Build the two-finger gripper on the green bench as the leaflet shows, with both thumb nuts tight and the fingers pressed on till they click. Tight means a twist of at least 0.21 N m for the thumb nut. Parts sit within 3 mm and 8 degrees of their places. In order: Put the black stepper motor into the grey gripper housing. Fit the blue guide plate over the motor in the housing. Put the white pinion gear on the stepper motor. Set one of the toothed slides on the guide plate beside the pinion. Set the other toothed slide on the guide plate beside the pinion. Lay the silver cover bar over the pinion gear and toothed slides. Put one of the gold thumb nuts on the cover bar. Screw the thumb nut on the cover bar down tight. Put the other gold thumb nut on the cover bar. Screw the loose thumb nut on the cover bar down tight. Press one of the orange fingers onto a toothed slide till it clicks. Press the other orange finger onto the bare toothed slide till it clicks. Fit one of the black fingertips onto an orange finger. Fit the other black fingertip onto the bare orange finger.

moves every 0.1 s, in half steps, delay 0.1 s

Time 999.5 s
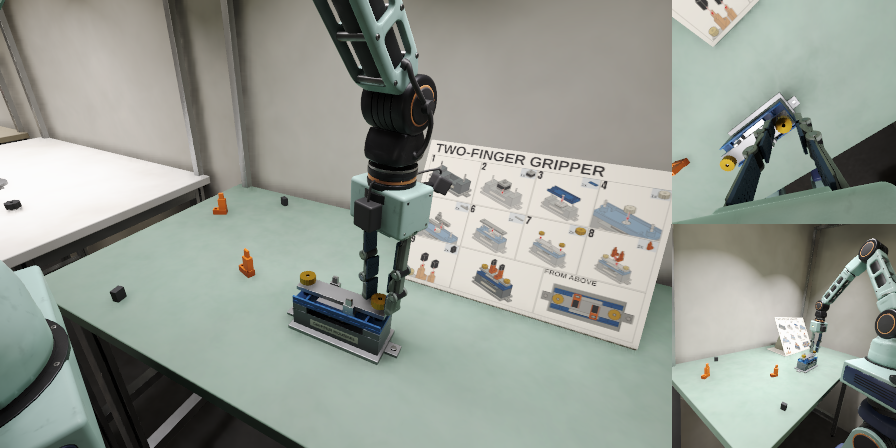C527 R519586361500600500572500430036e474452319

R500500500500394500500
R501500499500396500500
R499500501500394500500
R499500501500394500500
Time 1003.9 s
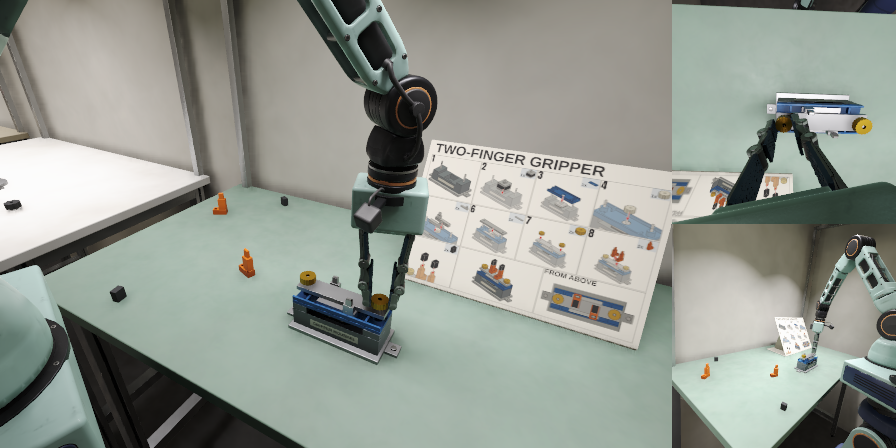C527 R519586361500600501402500518026e463452337

R501500499500500500509
hold
hold
R499502501500492500500
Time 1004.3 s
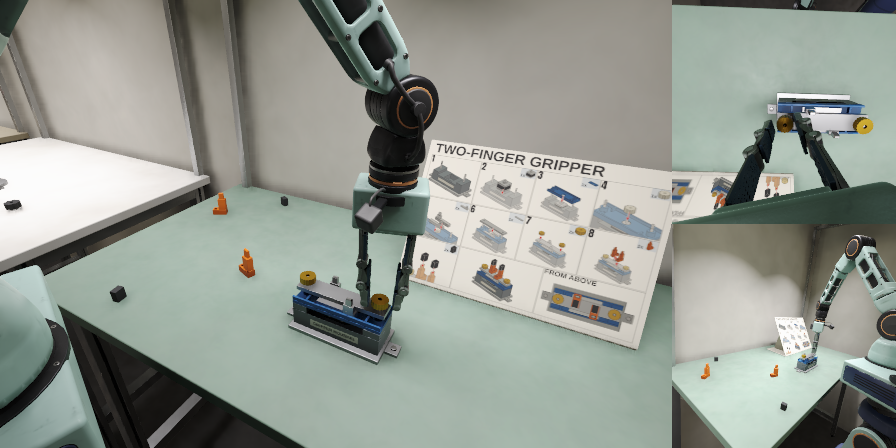C527 R519586361500600501402500518036e463452337

R499502501500454500500
R499500499500414500500
R500498500500396500500
R500500500500396500500
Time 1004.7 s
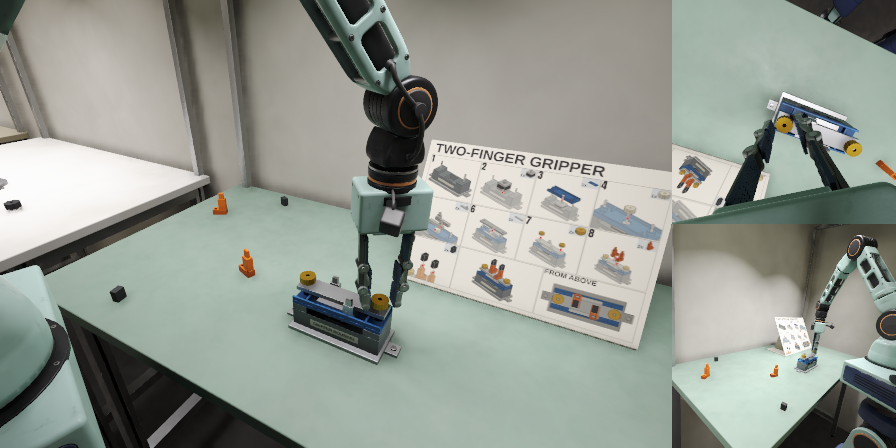C527 R519586361500600501403500474036e465452335

R500500500500396500500
R500500500500394500500
R500500500500394500500
R500500500500396500500e521500467
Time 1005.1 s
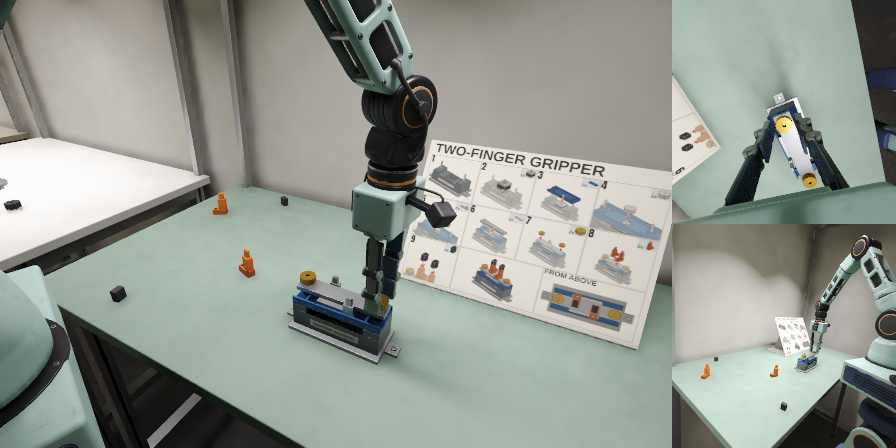C527 R519586361500600500450500413036e468451330

R500500500500394500500
R500500500501394501500
R499500501501394501500
R500500500500394500500
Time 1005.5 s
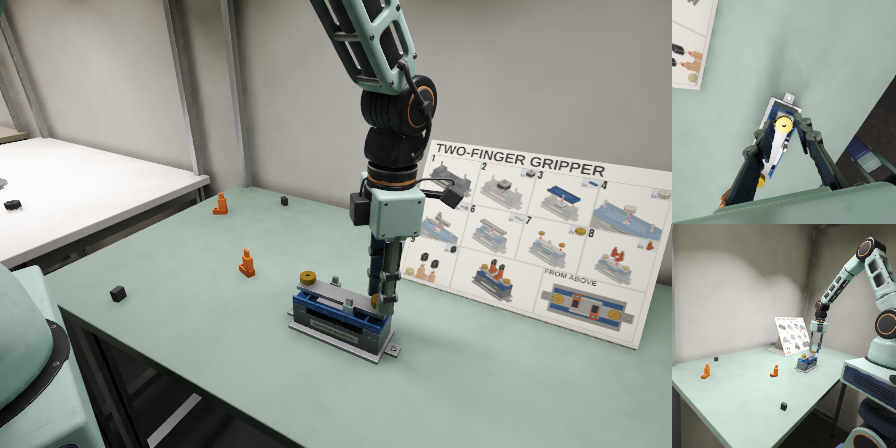C527 R519586361500600501528501404036e472452323

R499500499500394500500
R500500500500396500500
R500500500500394500500
R500500500500394500500
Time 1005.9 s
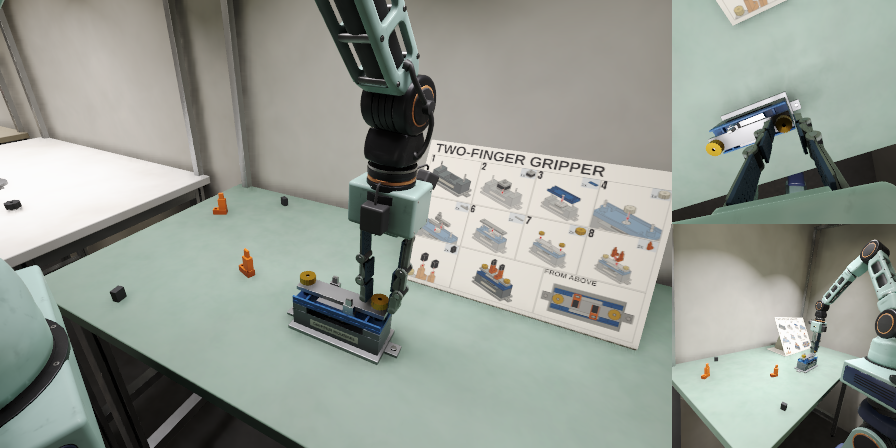C527 R519586361500600501593500463036e477453316

R500500500500394500500
R500500500500394500500
R500500500500394500500e525514466
R500500500500398500500
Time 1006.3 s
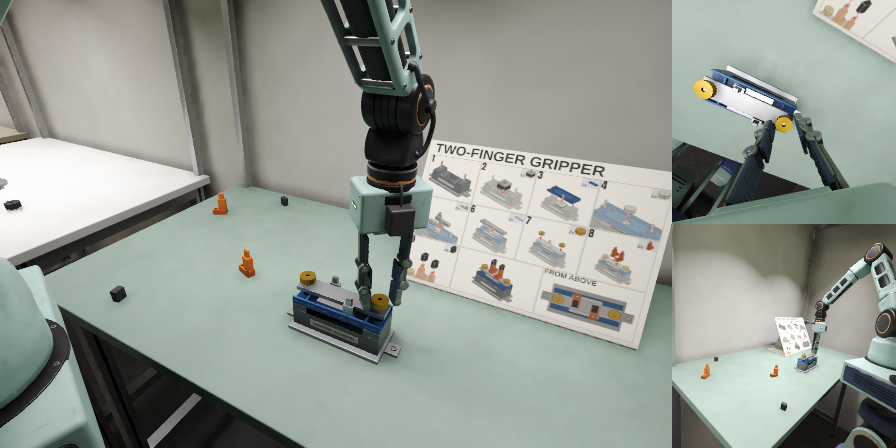C527 R519586361500600500595500532036e480454312

R500500500500420500500
R499502501500446500500
R500500500500472500500
hold
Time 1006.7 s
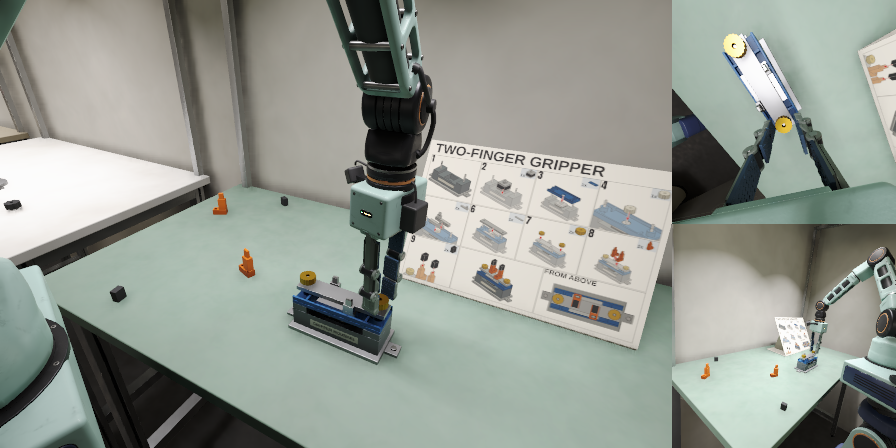C527 R519586361500600500565500576036e484457306

R500500500
hold
R500500500500500500480
R500500500
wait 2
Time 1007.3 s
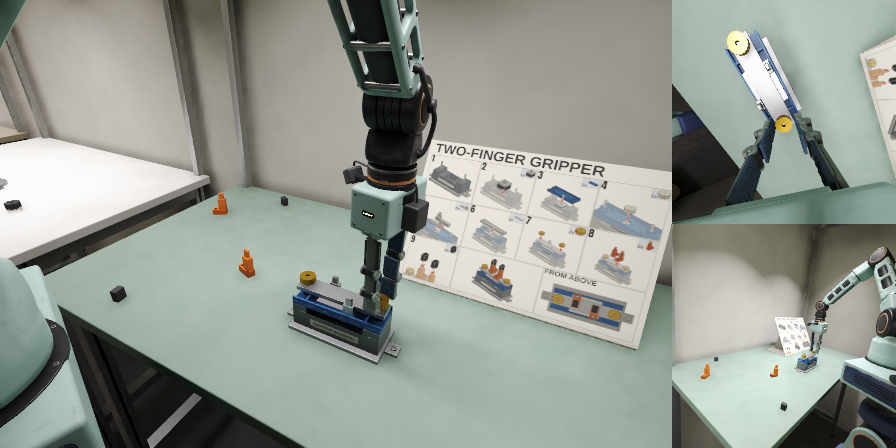C527 R519586361500600500564500577036e484457306

hold
hold
hold
hold
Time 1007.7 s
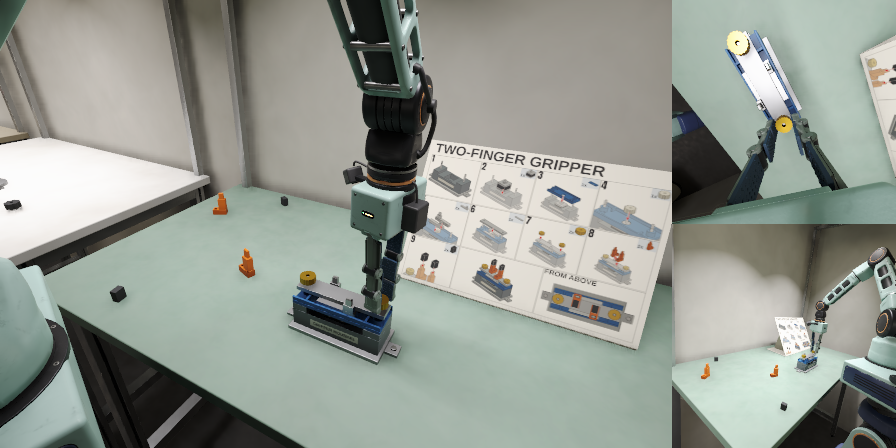C527 R519586361500600500564500576027e484457306

R501500501500508500500
R500500500500544500500
R500500500500584500500
R500500500500602500500
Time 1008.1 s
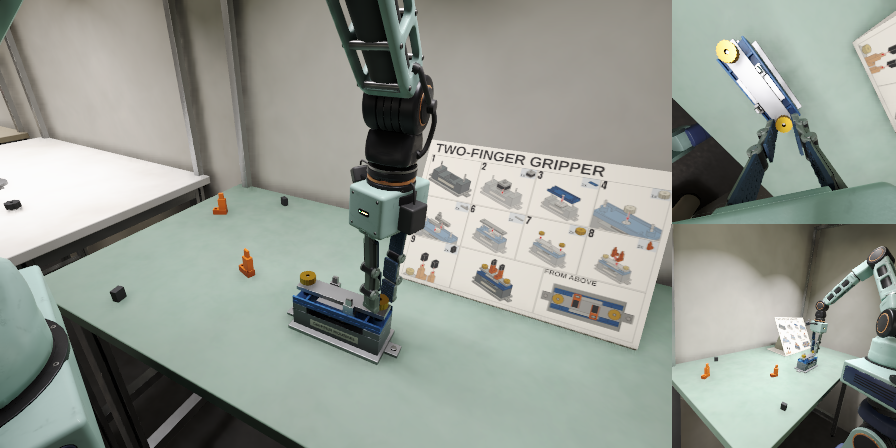C527 R519586361500600501585500552026e482455309

R500500500500606500500
R500500500500606500500
R500500500500606500500
R500500500500606500500
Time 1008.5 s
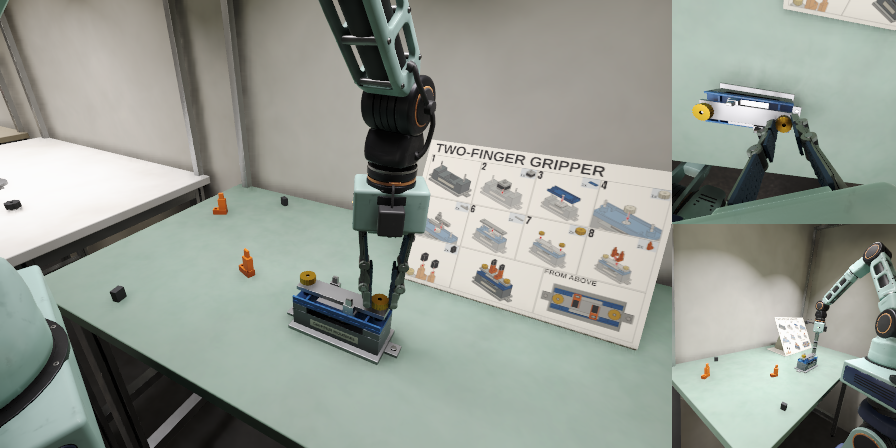C527 R519586361500600501599500484026e478453314

R501500501499606501500
R501500501499606501500
R500500500500604500500
R500500500500604497500e483496520
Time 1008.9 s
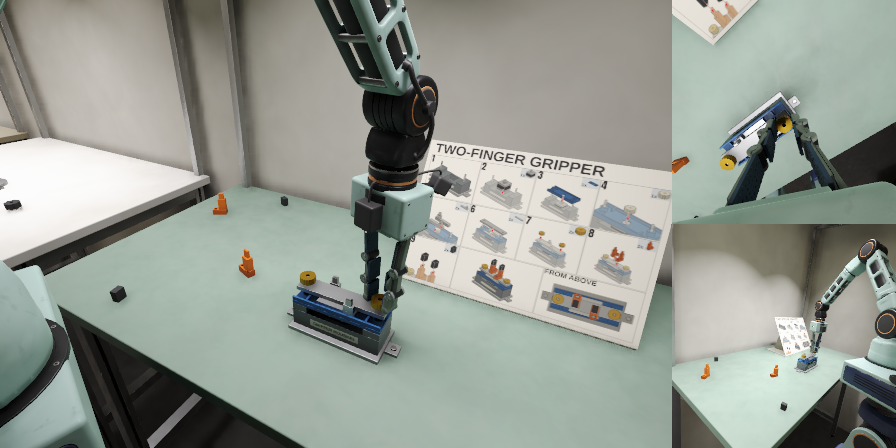C527 R519586361499600500557501418026e474452320

R500500500499606499500
R501500499500606500500
R501500499500606500500
R501500499500606500500
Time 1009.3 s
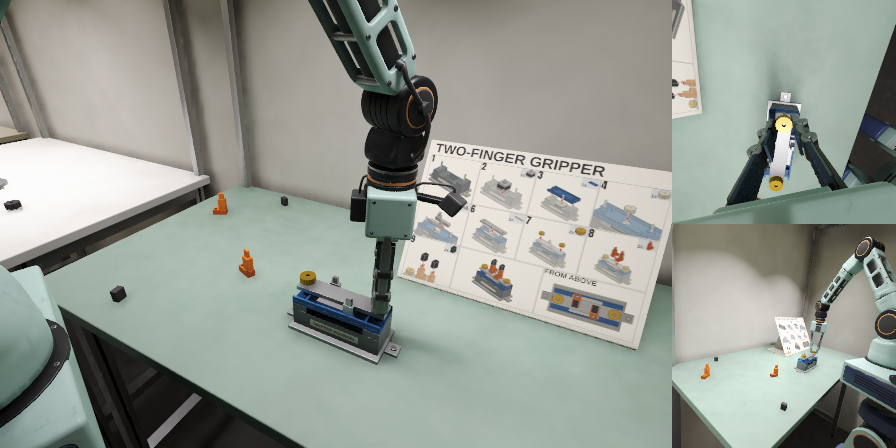C527 R519586361500600501471501404026e470452327

R501500499500606500500
R501500499499604499500
R501500499497604500500
R501500499499606501500
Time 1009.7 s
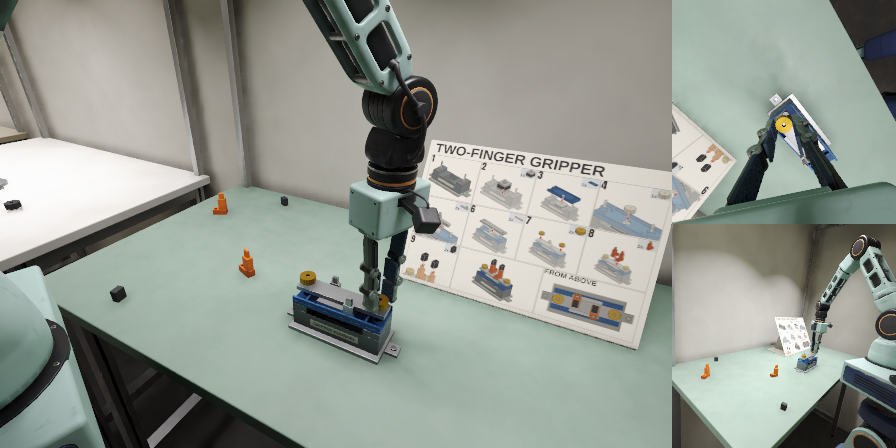C527 R519586361500600501416500446026e467452331

R501500499500602500500
R501500499499582499500
R501500499497552500500
R501500499500528500500
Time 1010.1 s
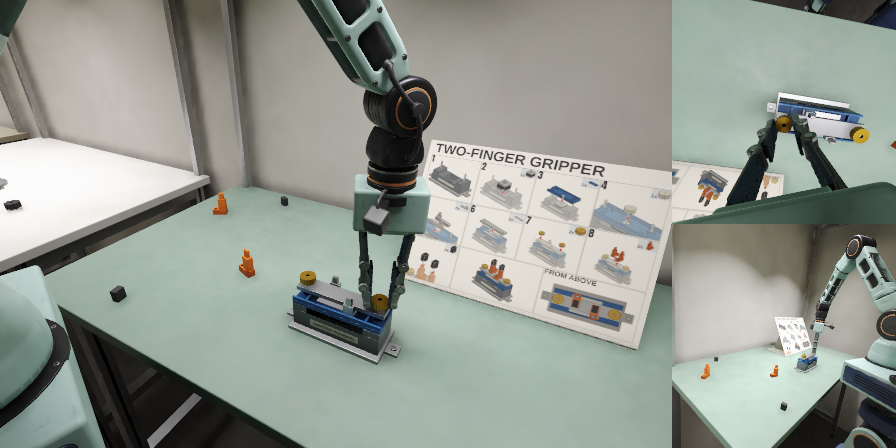C527 R519586361500600500401500514026e463452338

hold
hold
R501500499499498499510
R501500499500498500509
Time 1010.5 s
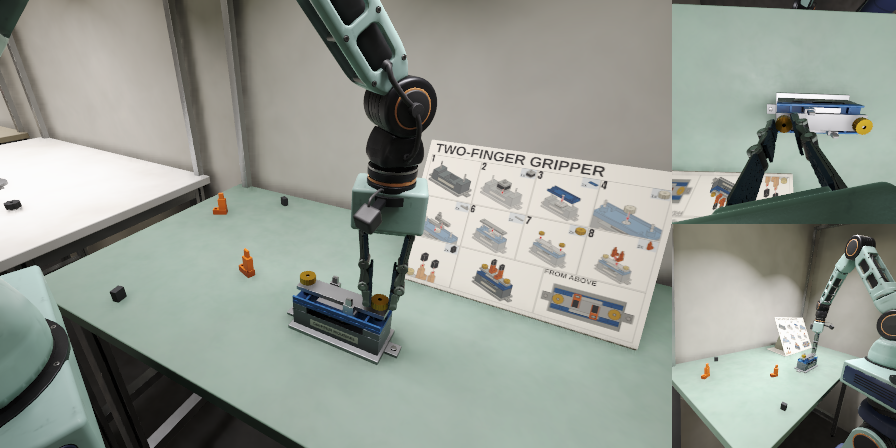C527 R519586361500600501402500518026e463452338

hold
hold
R499500501499492499500
R499500501499456499500
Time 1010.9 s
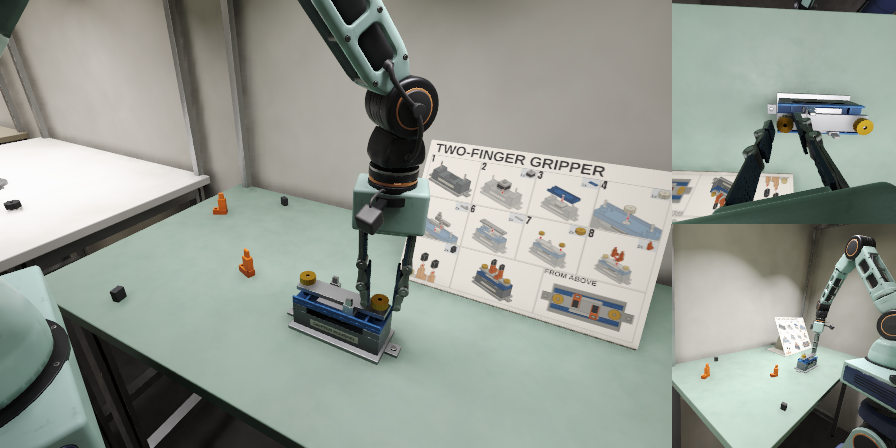C527 R519586361500600501401500517036e463452337

R499500501500416500500
R500500500500398500500
R500500500500394500500e523496467
R500500500499394501500
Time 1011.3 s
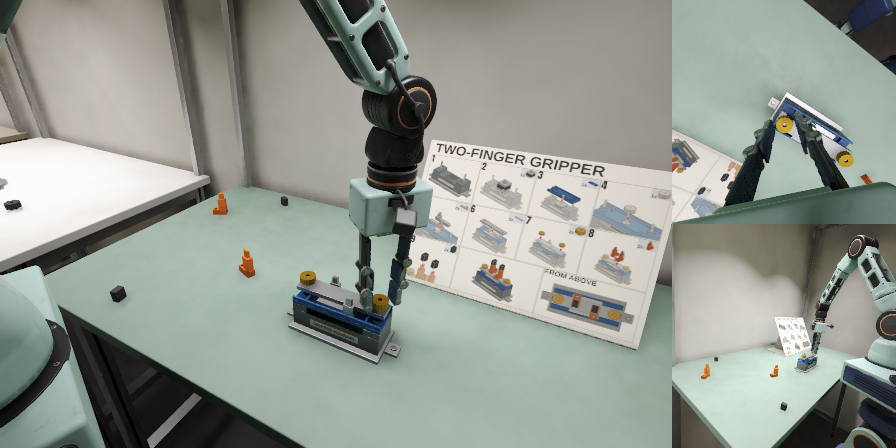C527 R519586361501600500410501457036e465452334

R501500499500394500500
R500502500501392501500
R499500501501394501500
R500500500500396500500
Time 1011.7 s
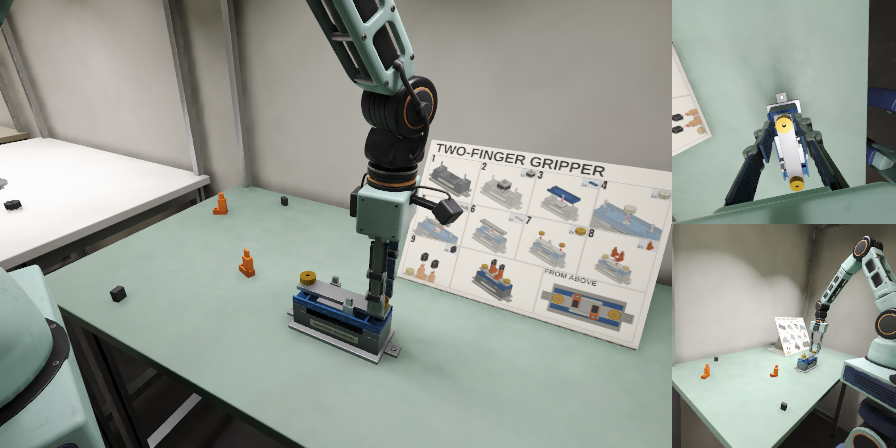C527 R519586361500600501478501402036e470452326

R500500500500394500500
R500500500500394500500
R500500500500394500500
R500500500500394500500
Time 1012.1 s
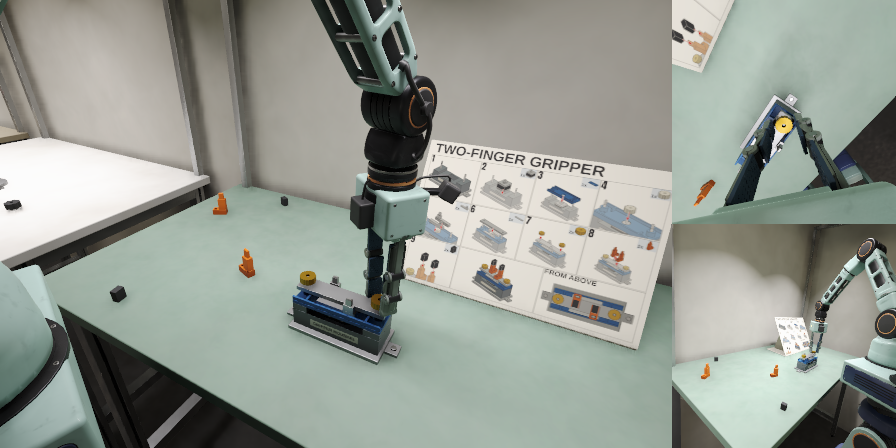C527 R519586361500600500547500412036e473452322

R500500500500394500500
R500500500500396500500
R500500500500396500500e522510466
R500500500500394500500
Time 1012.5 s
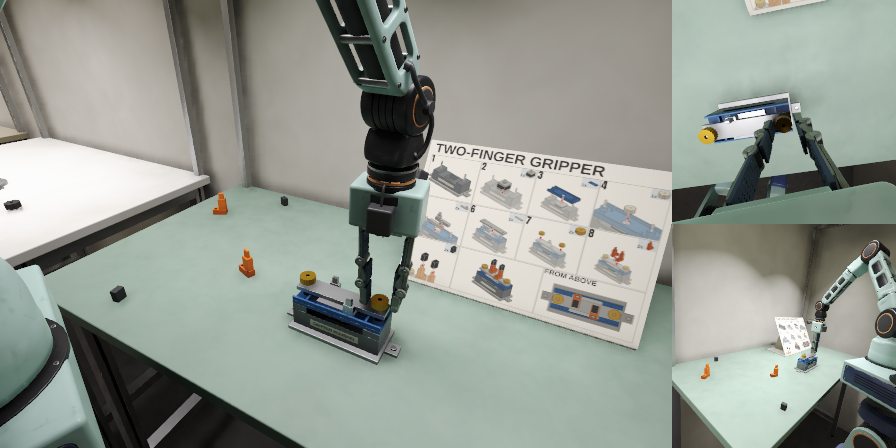C527 R519586361500600500599500483036e478453314

R500500500500396500500
R499500501500396500500
R499500501500398500500
R500500500500420500500
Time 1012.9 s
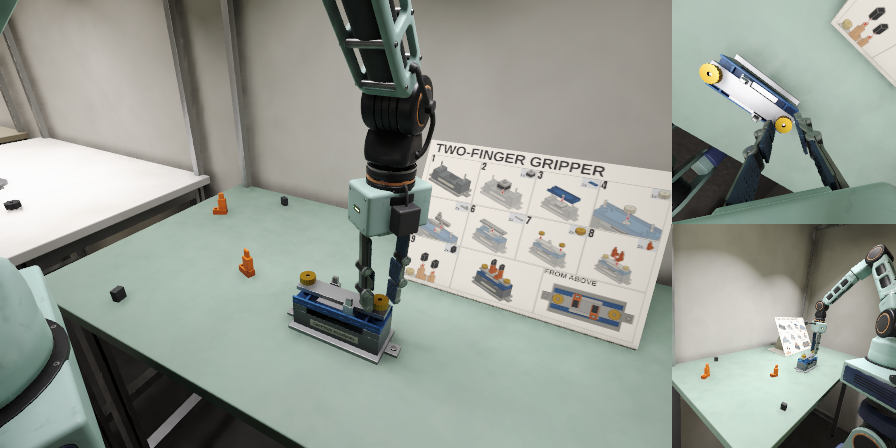C527 R519586361500600501587499550036e481455310

R500502500499446501500
R500500500500474500500
R501500499500492500500
hold
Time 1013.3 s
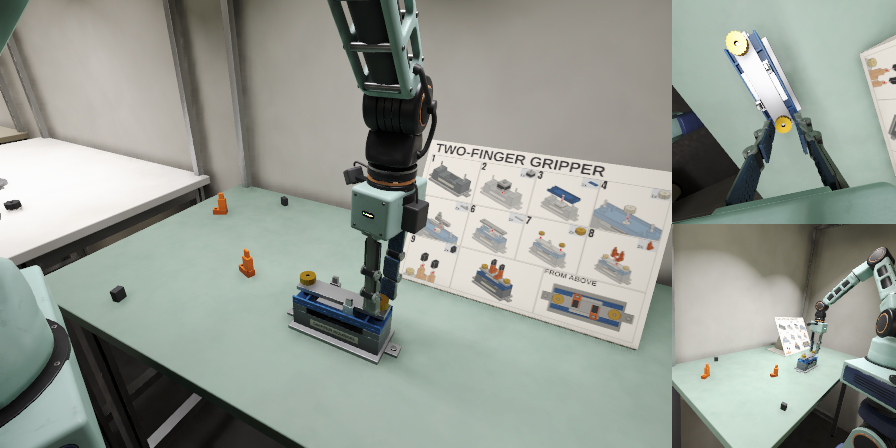C527 R519586361500600500564500577036e484457306

hold
R499500501500502500480
hold
hold
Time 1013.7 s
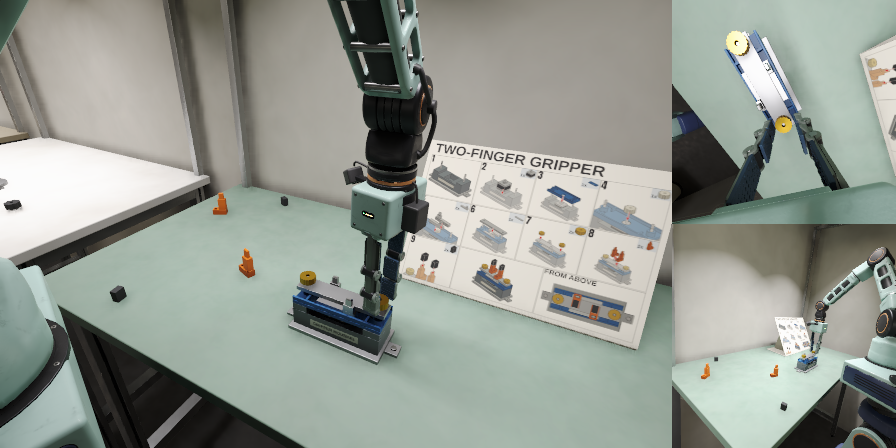C527 R519586361500600500565500576032e484457306

hold
hold
hold
R501500501500506500500
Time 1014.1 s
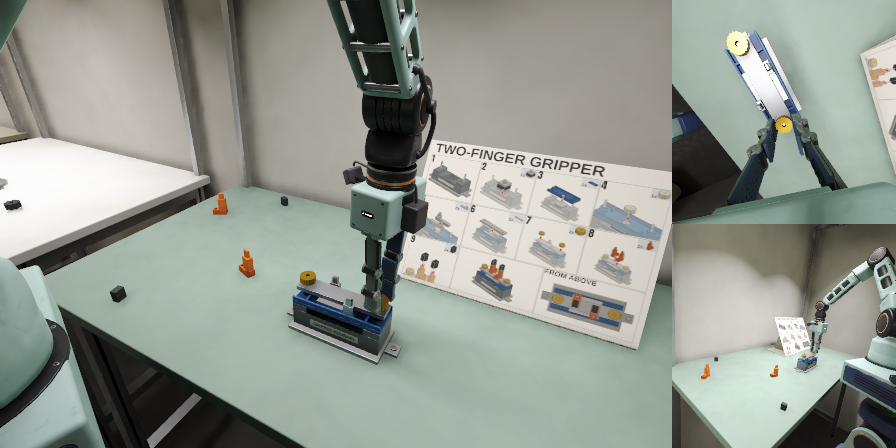C527 R519586361500600500565500576027e484457306

R501500501500544500500
R500500500500584500500
R500500500500604500500
R500500500500606500500
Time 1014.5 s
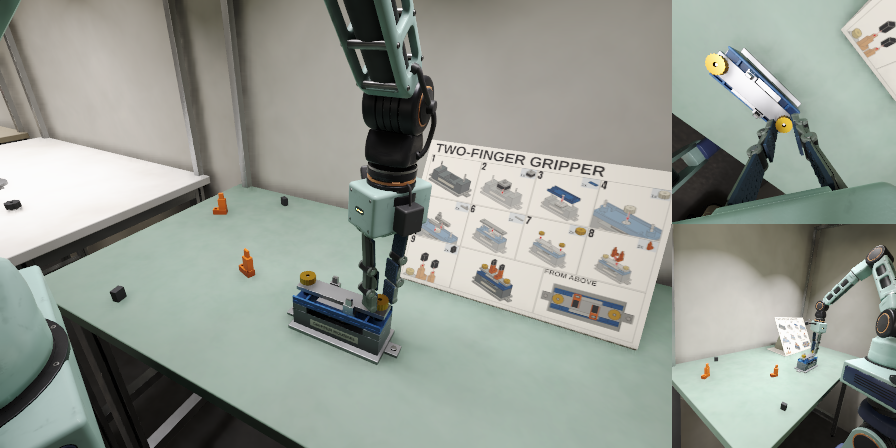C527 R519586361500600500590500543026e482456309

R500500500500606500500
R500500500500604500500
R500500500500606500500
R500500500500604500500e486496523
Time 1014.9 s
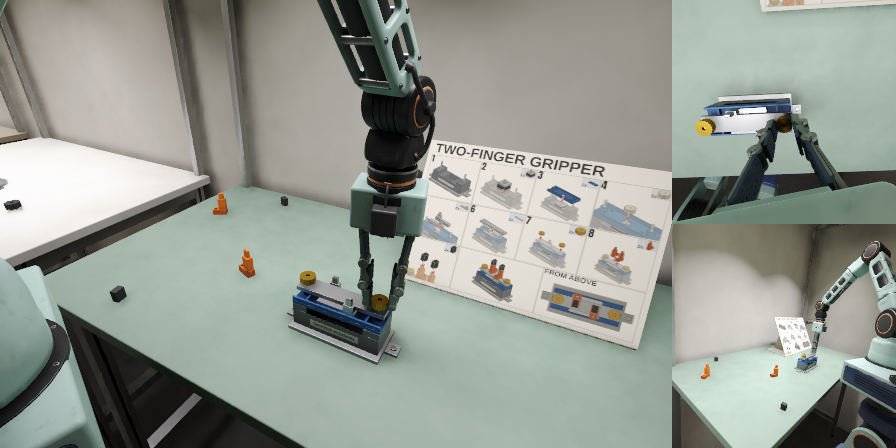C527 R519586361500600501593500464026e477453316

R500500500499606501500
R500500500499604501500
R500500500500604500500
R500500500499608499500
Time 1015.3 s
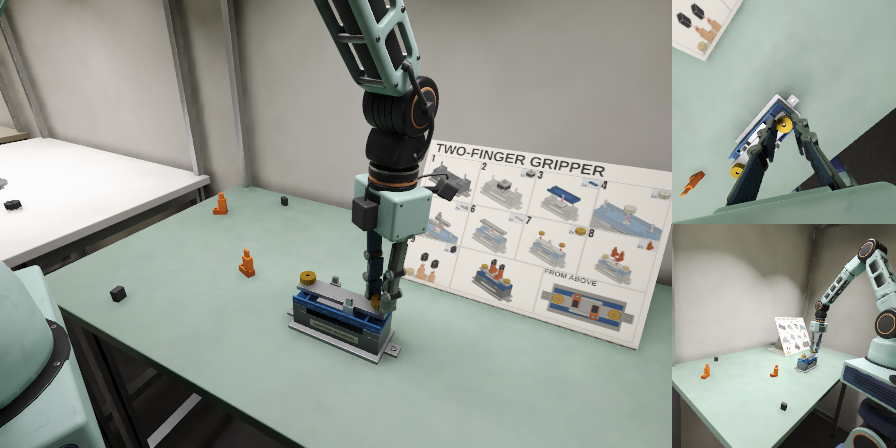C527 R519586361499600501539501408026e474452321

R500500500499604499500
R500500500500604500500
R500500500500606500500
R500500500500606500500
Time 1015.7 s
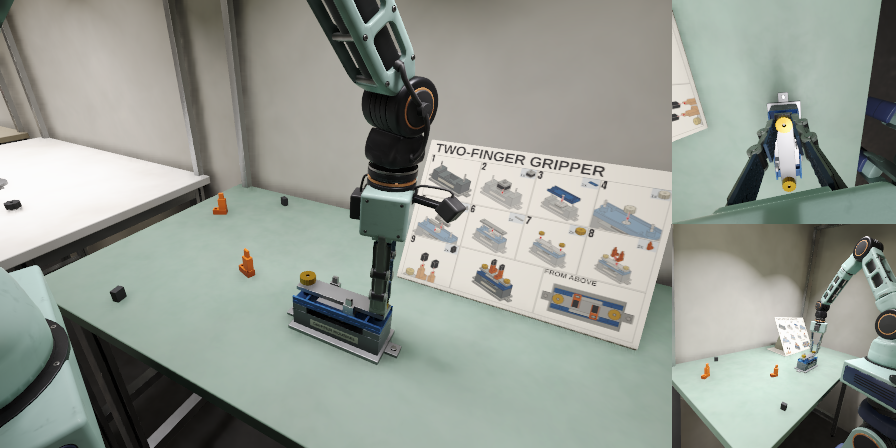C527 R519586361500600501461501408026e470452327

R500500500499606499500
R500500500499606501500
R500500500500604500500e488504521
R500500500500600500500
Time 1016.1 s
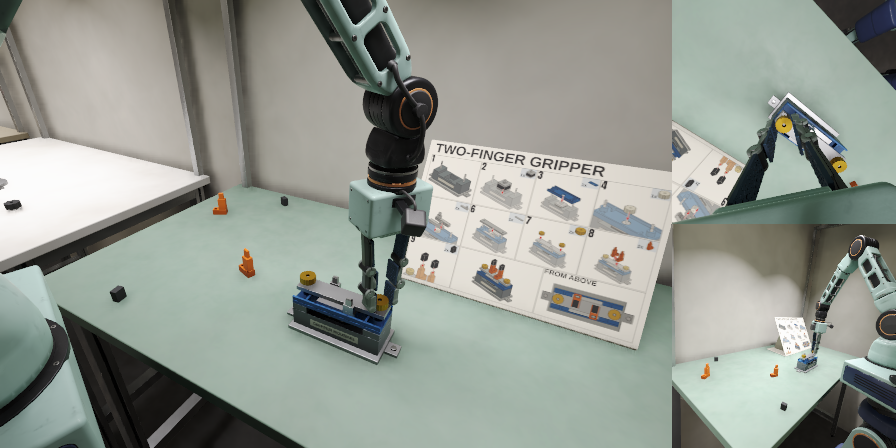C527 R519586361500600501407500464026e466452333

R500500500500580500500
R501500501499556499500
R501500501500528500500
R501500501500508500500
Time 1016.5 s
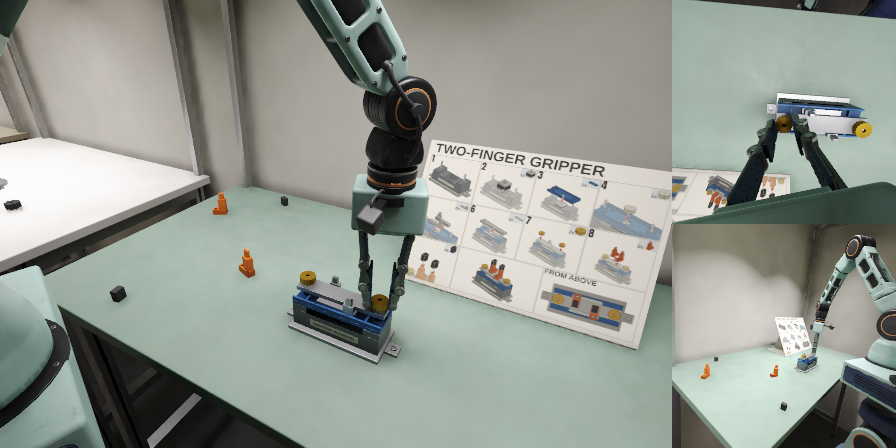C527 R519586361500600501401500517026e463452337

hold
hold
R503500500500500500510
R503500500500500500509
hold
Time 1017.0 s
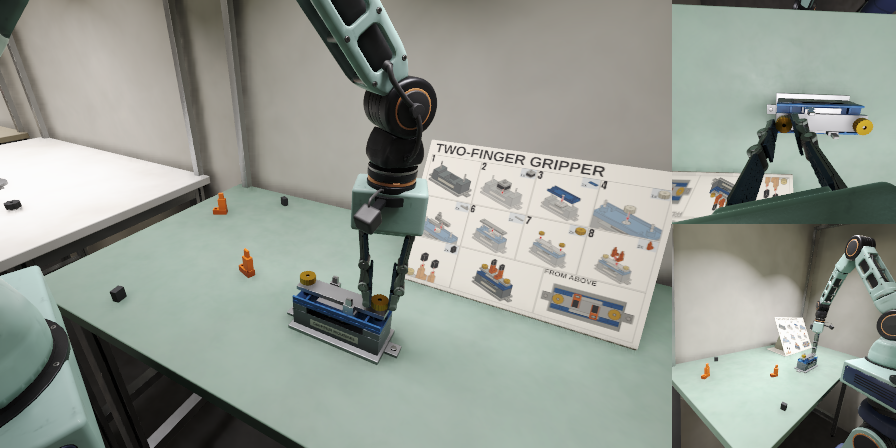C527 R519586361500600501402500518027e463453338

hold
R497500500500492500500
R497500500500454500500
R500500500500414500500
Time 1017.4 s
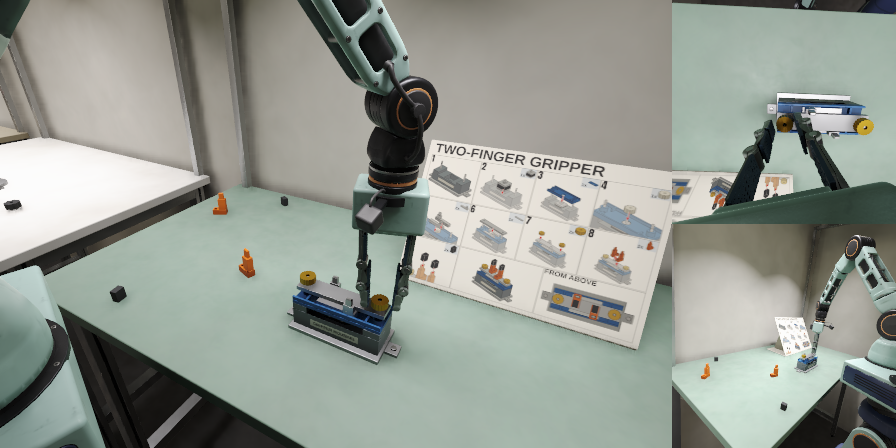C527 R519586361500600501401500511035e464452337

R501500499500398500500
R500500500500396500500
R500500500500396500500
R500500500500394500500
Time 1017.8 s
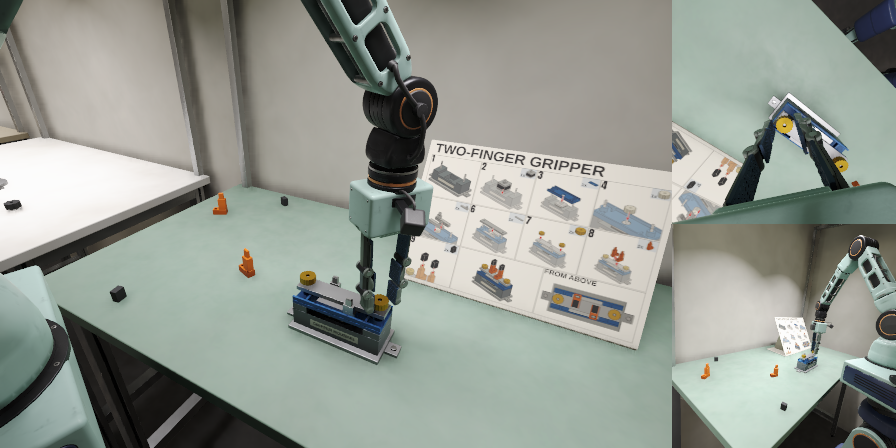C527 R519586361500600500415500447035e466452333

R500500500501396501500
R500500500501394501500
R500500500500394500500e522500468
R500500500500394500500
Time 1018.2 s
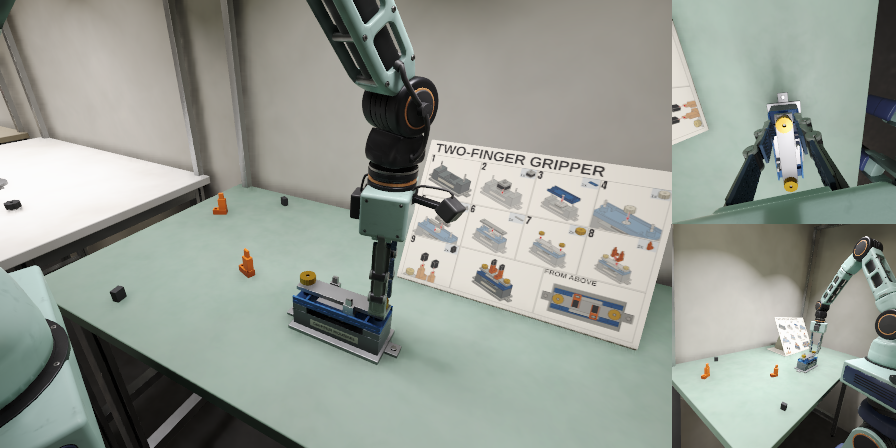C527 R519586361500600501478501402035e470452327

R500500500500396500500
R500500500500394500500
R500500500500396500500
R500500500500396500500
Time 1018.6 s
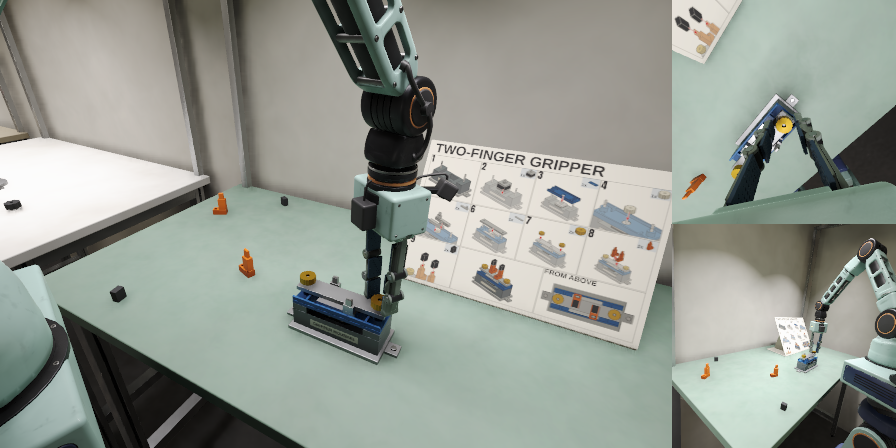C527 R519586361500600500556500417035e474452321

R499500501500396500500
R499500499500396500500
R500500500500394500500
R500500500501394501500
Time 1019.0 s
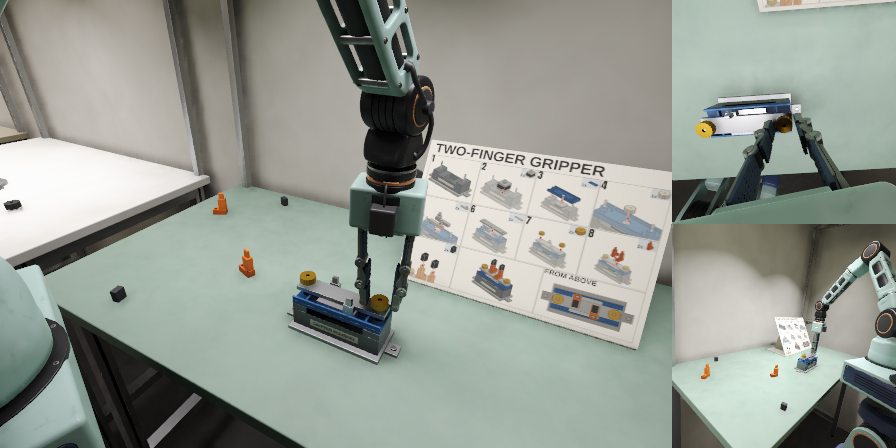C527 R519586361501600500598500482035e478453315

R500502500499394501500e525516466
R500502500500400500500
R501500501500420500500
R500500500500446500500
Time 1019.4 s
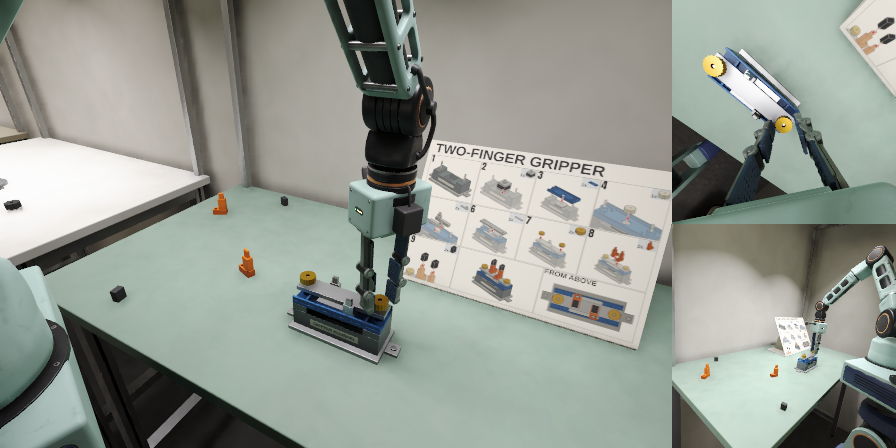C527 R519586361500600500582500557035e483456308

R500500500500472500500
hold
hold
R499500501500502500480
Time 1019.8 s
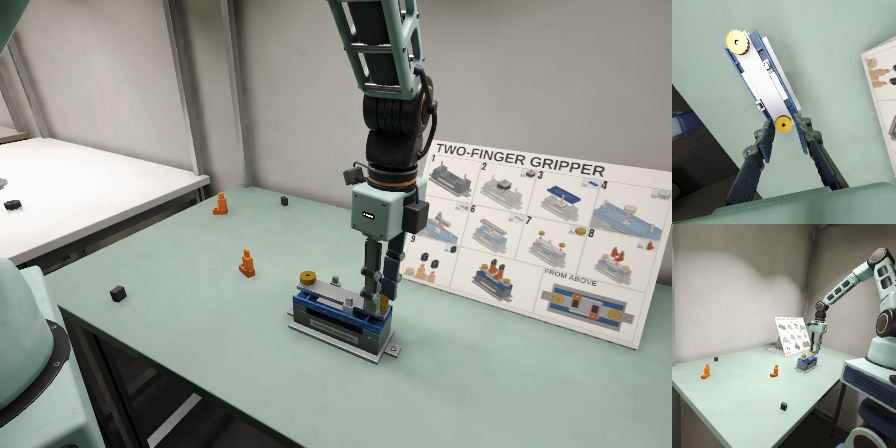C527 R519586361500600500564500577035e484457306

hold
hold
hold
hold
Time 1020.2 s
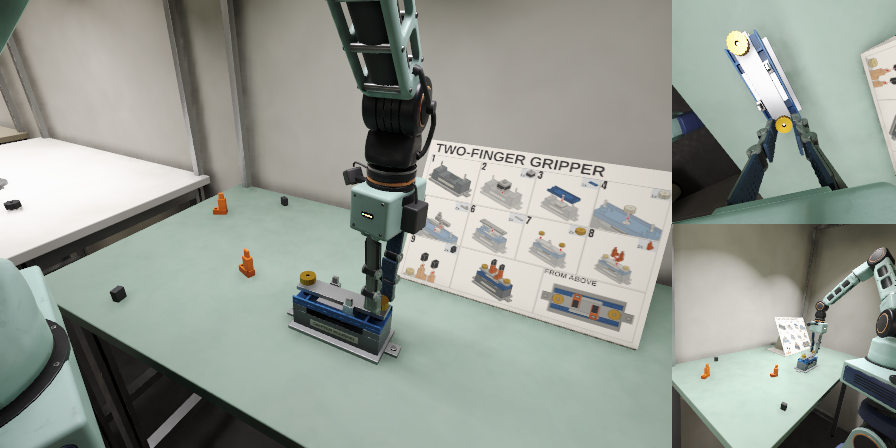C527 R519586361500600500565500576027e484457306

hold
R501500501500506500500
R501500501500542500500
R500500500500582500500
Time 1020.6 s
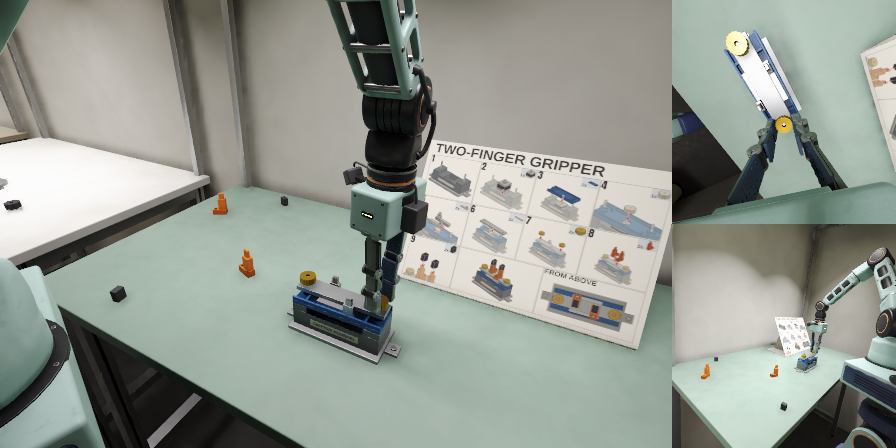C527 R519586361500600500566500575026e484457306

R500500500500600500500
R500500500500602500500
R500500500500604500500
R500500500500604500500
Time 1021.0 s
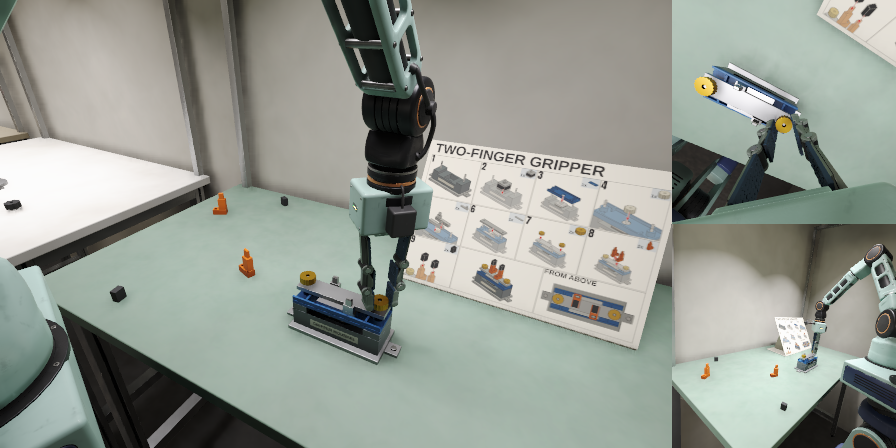C527 R519586361500600501599500517026e480454312

R500500500500602500500
R500500500500602500500
R500500500500602500500
R500500500499604501500
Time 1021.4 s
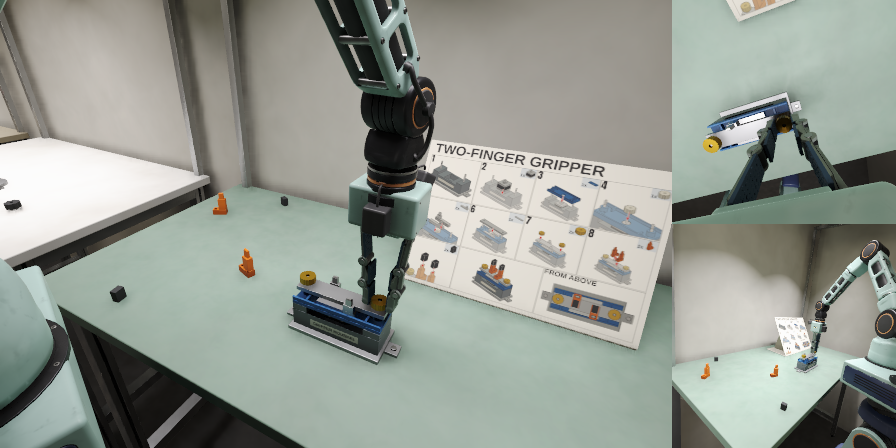C527 R519586361500600501575500434026e474452320

R500500500499600501500e488498521
R500500500500602500500
R500500500499604499500
R500500500499602499500
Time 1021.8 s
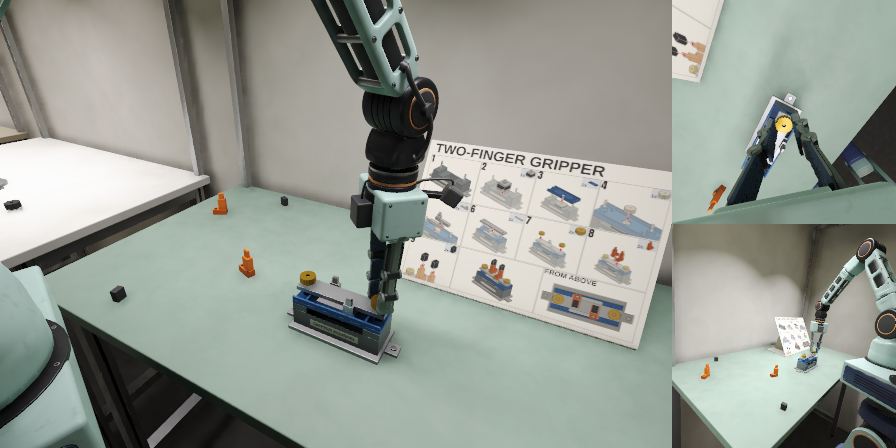C527 R519586361500600501517501401026e472452324

R500500500500602500500
R500500500500602500500
R500500500500602500500
R500500500500602500500
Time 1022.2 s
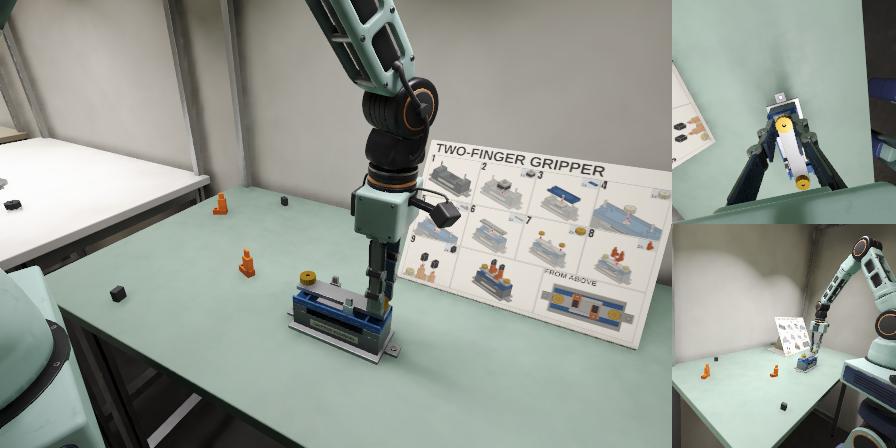C527 R519586361500600501444501417026e468452329

R500500500497602500500
R500500500497600500500
R500500500500580500500e490502516
R500500500500560500500
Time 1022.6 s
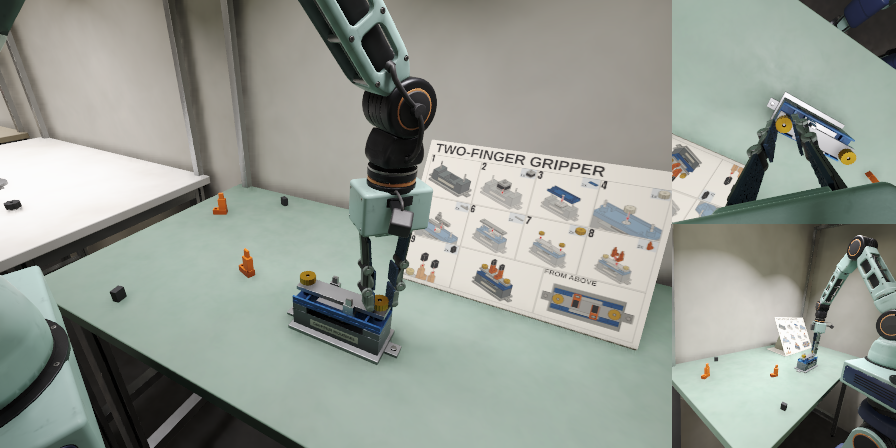C527 R519587361500600500402500479026e465452335

R501500499500542500500
R501500501500526500500
R500500500500518500500
R501500499500512500500
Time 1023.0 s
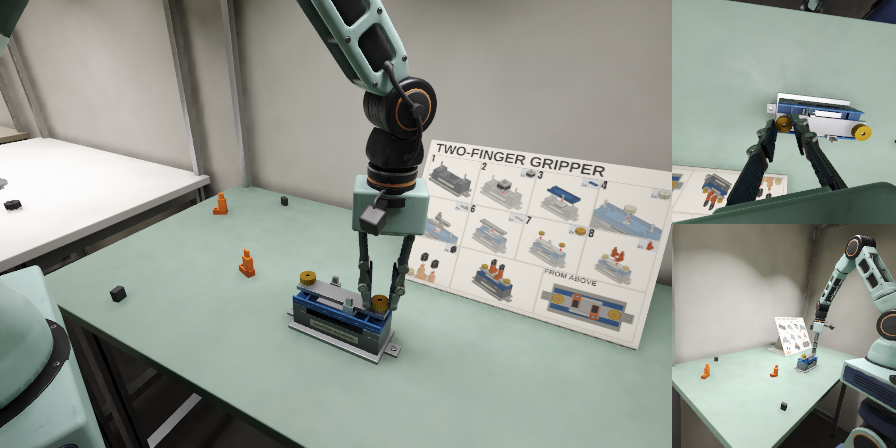C527 R519587361500600500401500512027e464453337

hold
hold
R500500500500502500510
R500500500500502500509
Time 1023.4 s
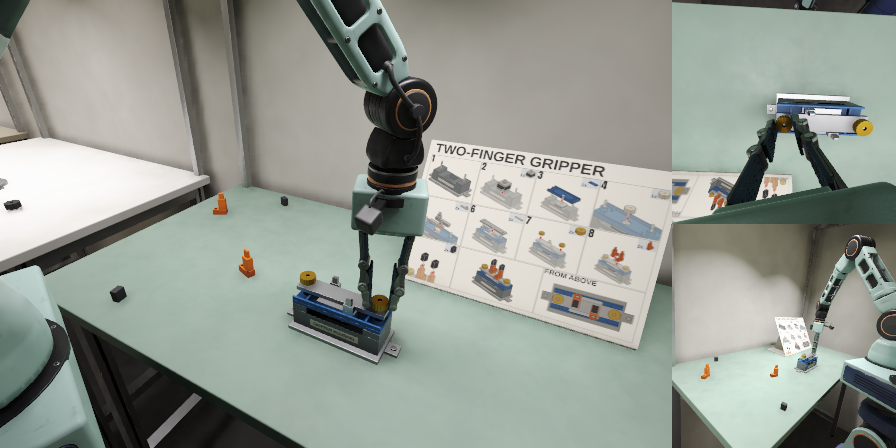C527 R519587361500600501401500517027e463453338

R500500500
hold
hold
hold
R499482501500498500500
